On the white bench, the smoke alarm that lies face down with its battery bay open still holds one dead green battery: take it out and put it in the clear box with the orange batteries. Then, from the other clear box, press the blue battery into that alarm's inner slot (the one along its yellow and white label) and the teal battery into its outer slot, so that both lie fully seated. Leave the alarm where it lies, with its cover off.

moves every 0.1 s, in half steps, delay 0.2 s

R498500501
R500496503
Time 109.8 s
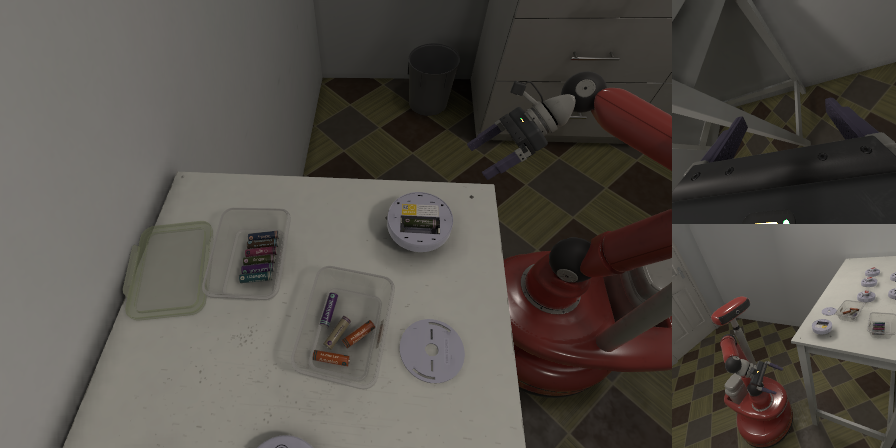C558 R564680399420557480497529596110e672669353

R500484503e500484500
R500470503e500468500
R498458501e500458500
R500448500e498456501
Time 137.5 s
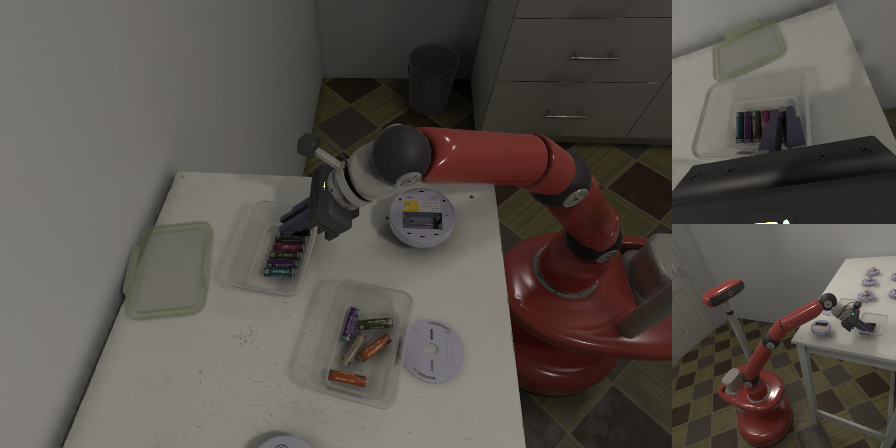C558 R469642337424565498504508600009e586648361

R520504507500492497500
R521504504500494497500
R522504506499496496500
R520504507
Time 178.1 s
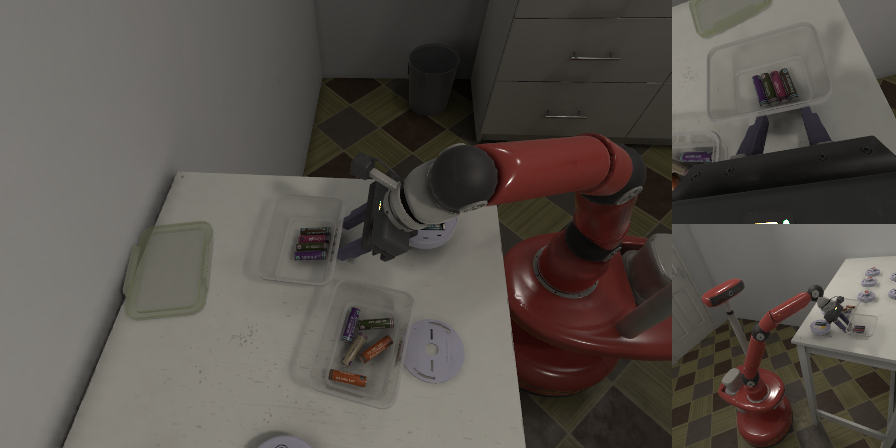C558 R491644331434574511516499599046e601641356

R483498498500496503500
R482498499500498503500
R482498499501498504500
R482498499501498504500
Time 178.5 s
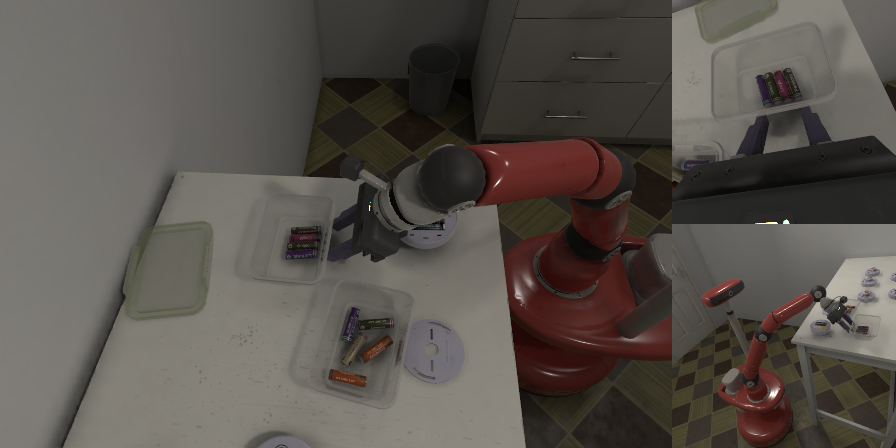C558 R487644330433573510514500599046e598643355

R483498498501498504500
R482500496501498504500
R482498496499496506500
R483498498
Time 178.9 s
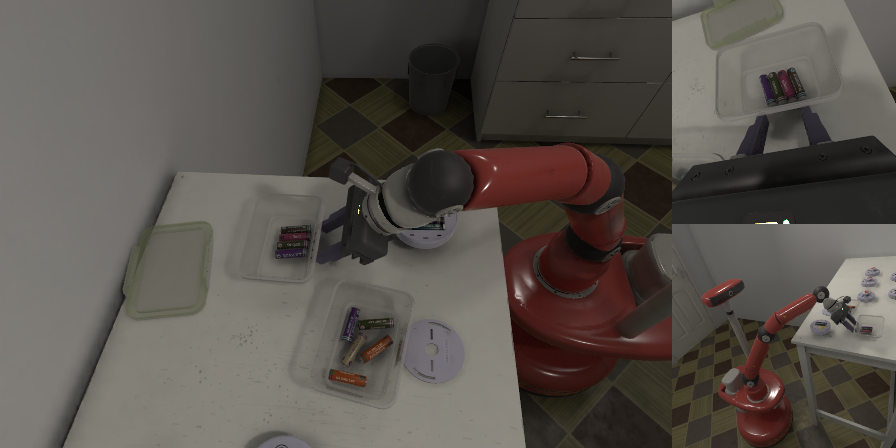C558 R483644330430571509513499599046e594645354

R483498498501498504500
R483498498501498504500
R486496498501498504500
R487498500500498503500
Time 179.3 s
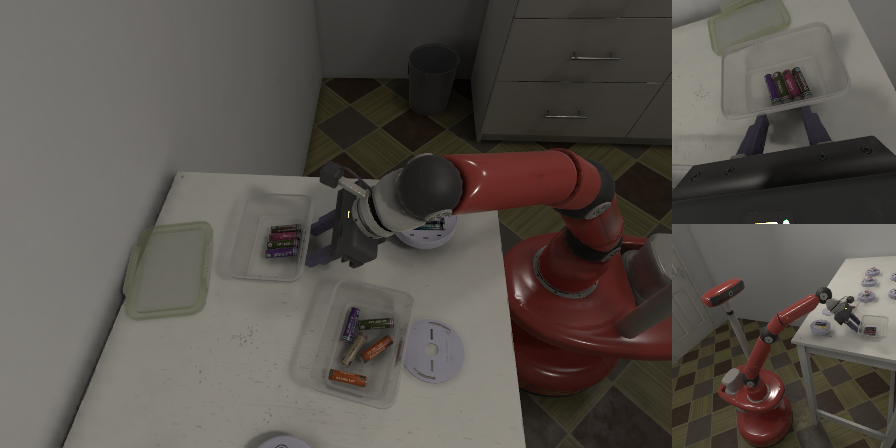C558 R478645328428569508511499599046e591646353

R492500499500498503500
R496498501
R498496501
R498498501
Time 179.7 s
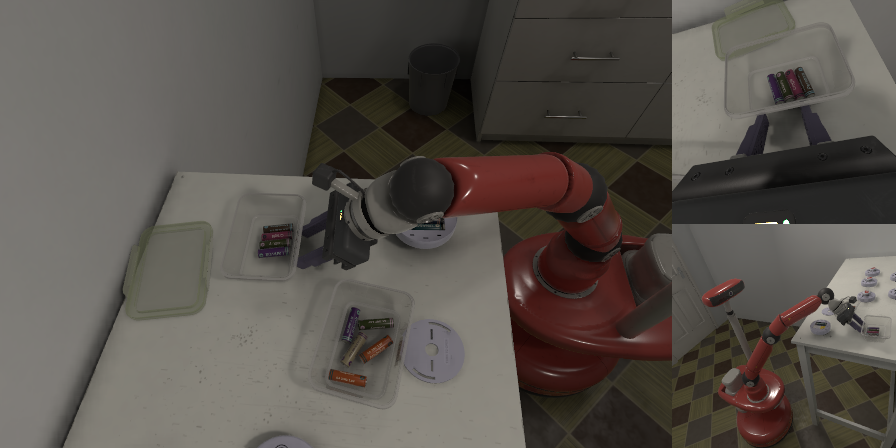C558 R475645328427568507509500600046e589648353

hold
hold
hold
R508496501
R516492501
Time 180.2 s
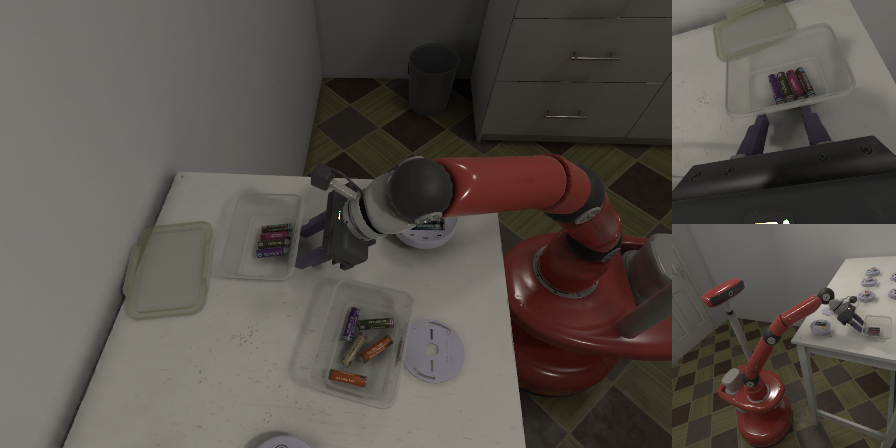C558 R475645328427568507509500600046e588649352

R529478498
R539462498
R547446499
R554438499498500501504
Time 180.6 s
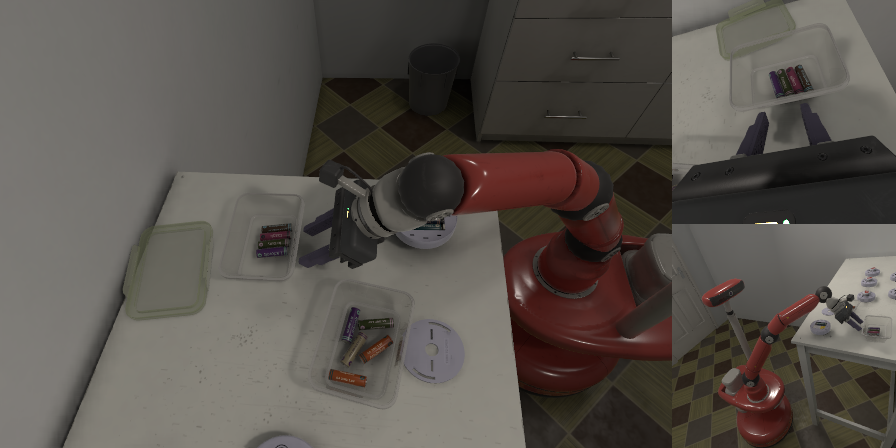C558 R479642327426567507509500600046e591647353

R566440501500500503500
R576448508
R588456514501498504500
R598466516
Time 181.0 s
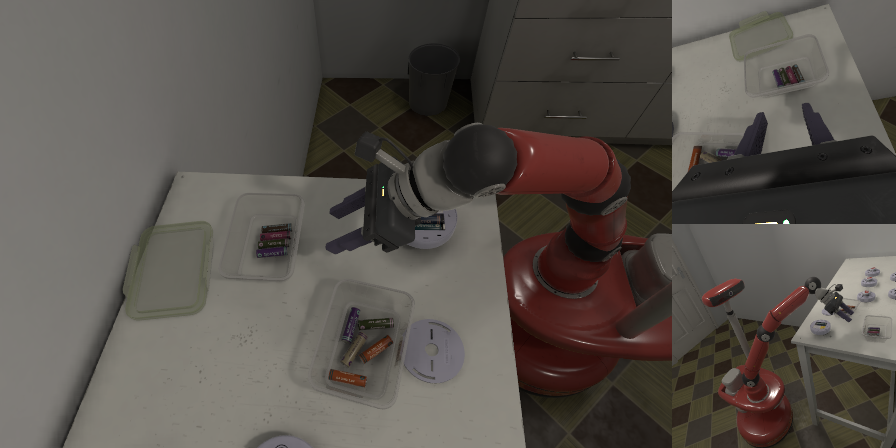C558 R491629327426567507509500600050e596644353

R603468517501498504500
R599470515501498504500
R598472516500498503500
R593474517500498503500
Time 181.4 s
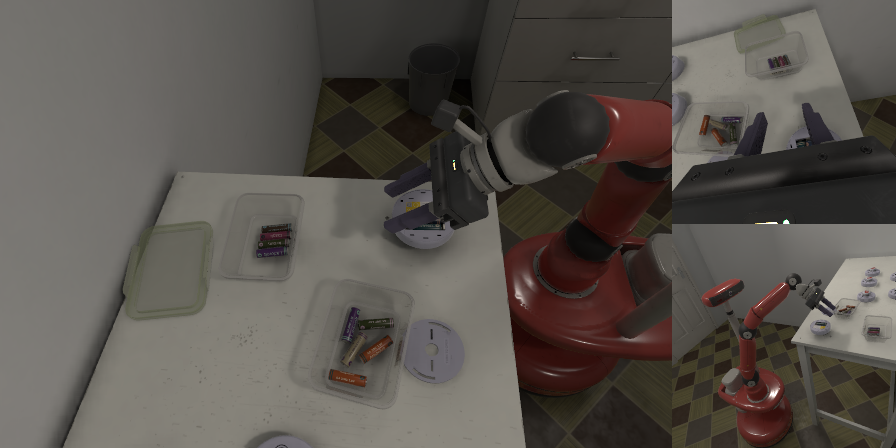C558 R512622330423564506508500600050e616635362

R571478514500500503500
R547484509500500503500
R522494503
hold
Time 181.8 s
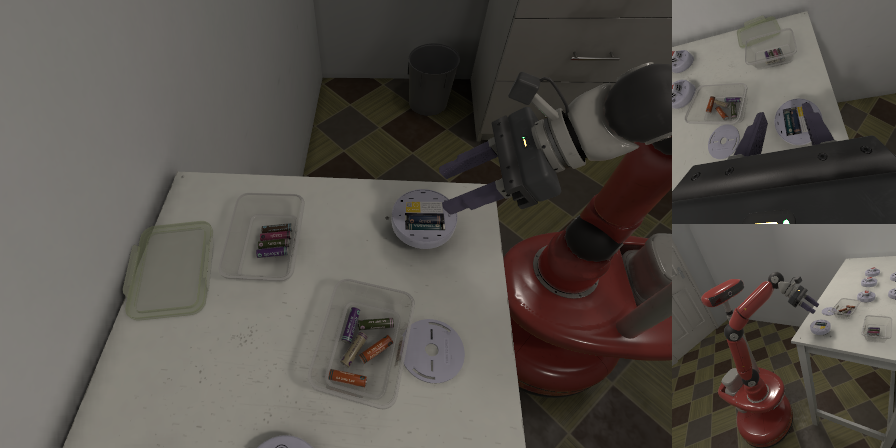C558 R529617333421562505507500600050e632631371

R501500502
hold
hold
hold
hold
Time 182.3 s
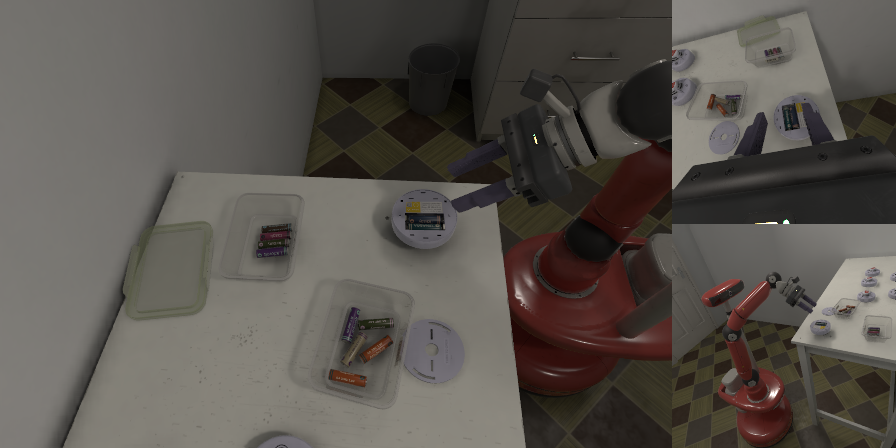C558 R531617333421562505507500600050e634631372

R500500503
hold
hold
R501498502
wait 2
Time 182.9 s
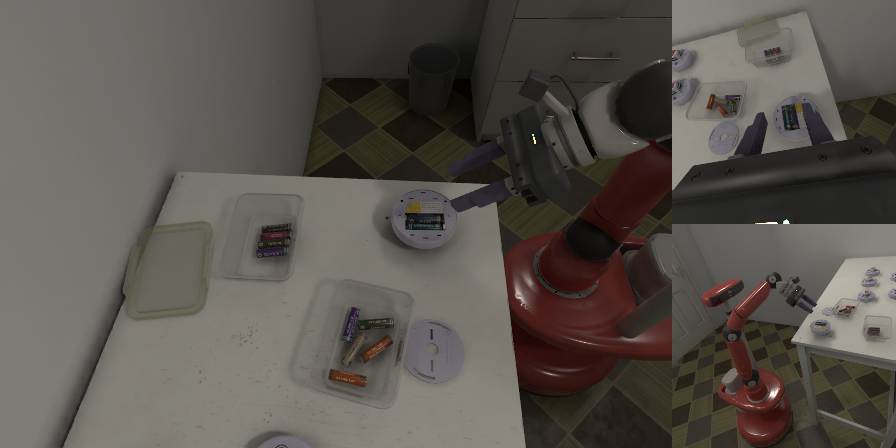C558 R531617333421562505507500600050e634631372

hold
hold
hold
hold
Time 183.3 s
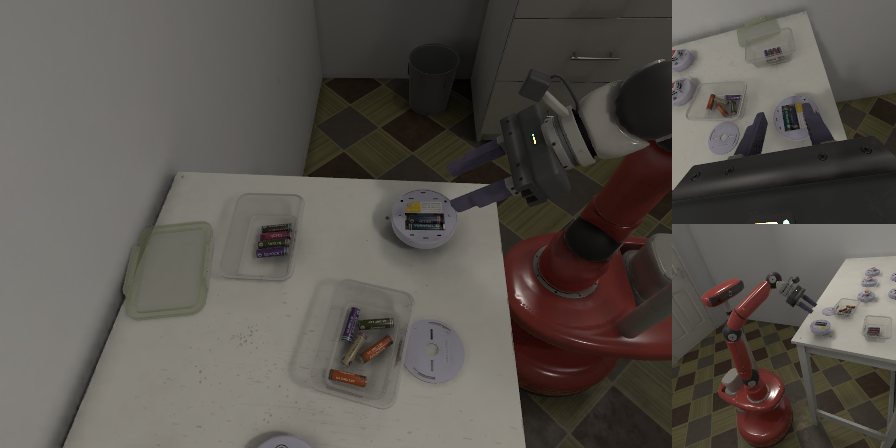C558 R531617333421562505507500600050e634631372

hold
hold
hold
hold
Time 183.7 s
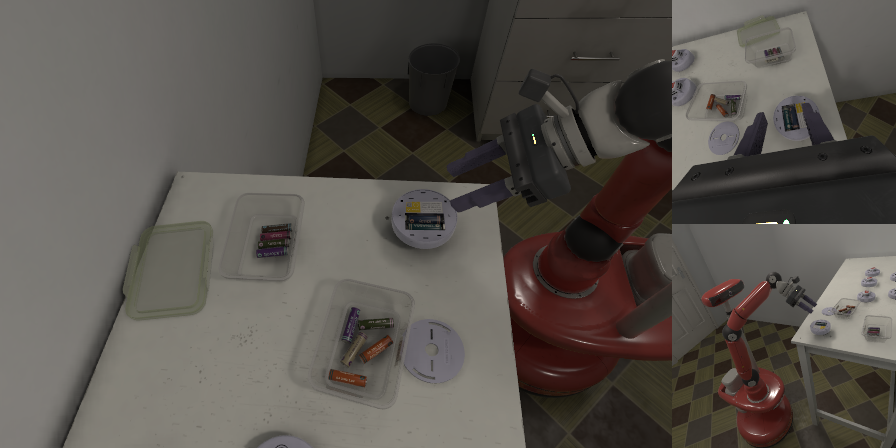C558 R531617333421562505507500600050e634631372

done
